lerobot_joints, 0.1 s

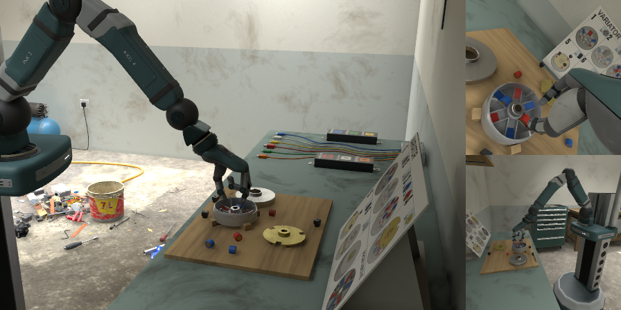R joints 6 31 109 1 -1, 639 -44 904, 2 -1 -100, 100 -9 3, 17, tips 15 25 125, 16 69 125, 7 44 68. Torso joints 601. Base. Camera 773 -1189 1382, -11 95 -31, 99 12 0
{"j1.pos": 5.8, "j2.pos": 30.8, "j3.pos": 109.2, "j4.pos": 1.5, "j5.pos": -1.2, "grip.pos": 18, "thumb_x.pos": 15.4, "thumb_y.pos": 24.8, "thumb_z.pos": 124.6, "index_x.pos": 15.6, "index_y.pos": 69.1, "index_z.pos": 125.4, "middle_x.pos": 6.7, "middle_y.pos": 44.1, "middle_z.pos": 67.7, "t1.pos": 601.1, "forward.pos": 0.0, "left.pos": 0.0, "turn_left.pos": 0.0}

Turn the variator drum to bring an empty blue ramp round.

{"j1.pos": 4.6, "j2.pos": 30.7, "j3.pos": 110.5, "j4.pos": -3.0, "j5.pos": -15.4, "grip.pos": 46, "thumb_x.pos": 15.4, "thumb_y.pos": 5.7, "thumb_z.pos": 124.3, "index_x.pos": 15.6, "index_y.pos": 87.2, "index_z.pos": 125.3, "middle_x.pos": 5.7, "middle_y.pos": 44.1, "middle_z.pos": 73.7, "t1.pos": 601.1, "forward.pos": 0.0, "left.pos": 0.0, "turn_left.pos": 0.0}
